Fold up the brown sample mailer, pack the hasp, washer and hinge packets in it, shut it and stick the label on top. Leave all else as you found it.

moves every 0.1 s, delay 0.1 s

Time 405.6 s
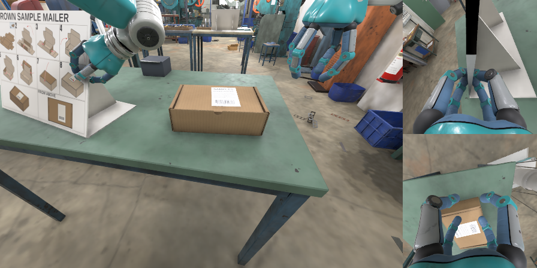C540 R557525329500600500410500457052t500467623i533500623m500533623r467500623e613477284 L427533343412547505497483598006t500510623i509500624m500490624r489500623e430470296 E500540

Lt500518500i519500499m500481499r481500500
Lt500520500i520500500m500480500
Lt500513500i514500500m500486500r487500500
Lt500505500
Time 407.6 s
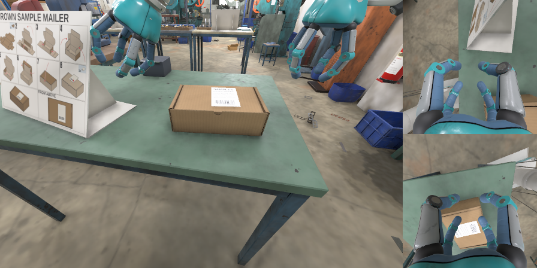C540 R557526329500600500410500457052t500467623i533500623m500533623r467500623e613477284 L463522328448585492451478584045t500529623i529500623m500471623r471500623e433451294 E500540

L524483489512475465500e449490494
L523483489513474463500
L518486491510480471500
L509491494505490486500
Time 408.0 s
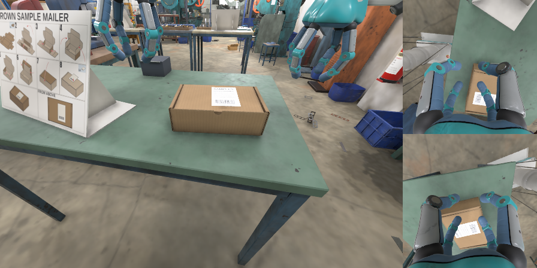C540 R557525329500600500410500457052t500467623i533500623m500533623r467500623e613477284 L474516324497600499419498559045t500529623i529500623m500471623r471500623e412447291 E500540

hold
hold
hold
hold
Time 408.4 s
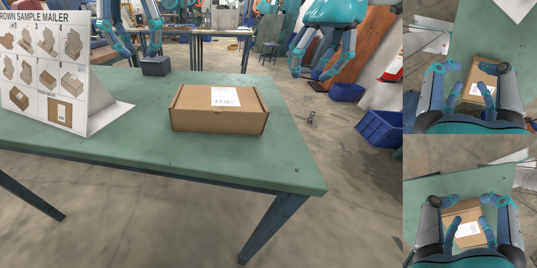C540 R557525329500600500410500457052t500467623i533500623m500533623r467500623e613477284 L474515324500600500418500557045t500529623i529500623m500471623r471500623e411447290 E500540

L500499499
L500500499
L499500499
hold
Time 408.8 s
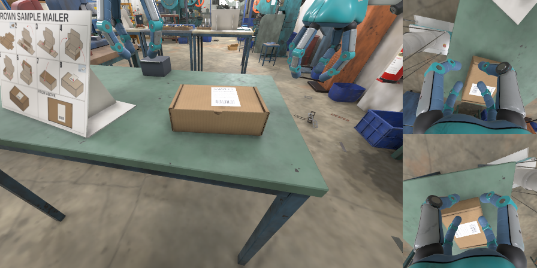C540 R557525329500600500410500457052t500467623i533500623m500533623r467500623e613477284 L474516324500600500418500557045t500529623i529500623m500471623r471500623e411447290 E500540

hold
hold
hold
hold
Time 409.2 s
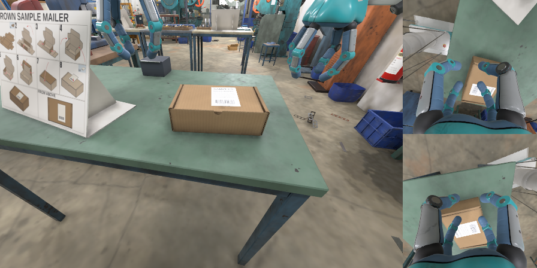C540 R557525329500600500410500457052t500467623i533500623m500533623r467500623e613477284 L474516324500600500418500557045t500529623i529500623m500471623r471500623e411447290 E500540

hold
hold
hold
hold
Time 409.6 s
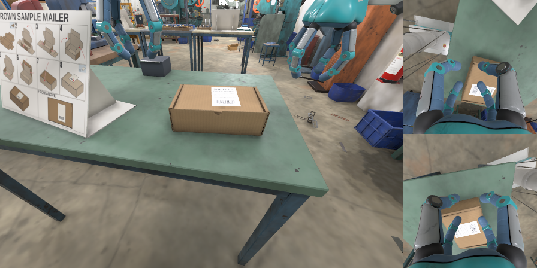C540 R557525329500600500410500457052t500467623i533500623m500533623r467500623e613477284 L474516324500600500418500557045t500529623i529500623m500471623r471500623e411448290 E500540

done
